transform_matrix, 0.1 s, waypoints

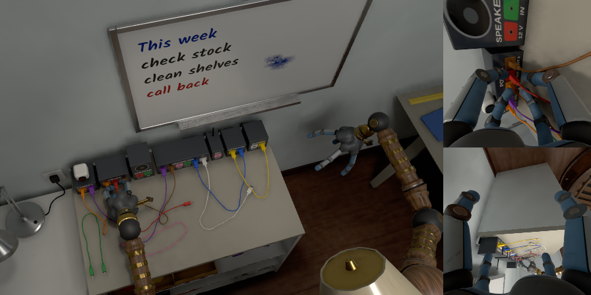R 743 -405 94, 9 49 -86, -59 73 36, 195, tips 0 -110 179, 109 0 179, 0 109 179, -109 0 179. L 840 503 52, 82 10 -56, -31 -75 -59, 36, tips 0 30 180, 37 -2 183, 0 -26 179, -27 0 179. Base. Camera 66 358 1755, 44 -17 -88, -29 -96 4
right matrix: -0.804 -0.588 0.089 0.743 -0.477 0.727 0.495 -0.405 -0.356 0.355 -0.864 0.094; gripper: 0.195; thumb: 0.000 -0.110 0.179; index: 0.109 0.000 0.179; middle: 0.000 0.109 0.179; ring: -0.109 0.000 0.179
left matrix: 0.473 -0.311 0.825 0.840 -0.658 -0.747 0.096 0.503 0.586 -0.588 -0.558 0.052; gripper: 0.036; thumb: 0.000 0.030 0.180; index: 0.037 -0.002 0.183; middle: 0.000 -0.026 0.179; ring: -0.027 0.000 0.179
base: 0.000 0.000 0.000

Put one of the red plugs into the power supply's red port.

right matrix: -0.807 -0.583 0.092 0.743 -0.473 0.732 0.491 -0.404 -0.354 0.352 -0.866 0.095
left matrix: 0.348 -0.321 0.881 0.837 -0.700 -0.714 0.016 0.505 0.624 -0.622 -0.473 0.043; gripper: 0.012; thumb: 0.000 0.015 0.173; index: 0.010 0.000 0.170; middle: 0.000 -0.008 0.170; ring: -0.009 0.000 0.170
base: 0.000 0.000 0.001
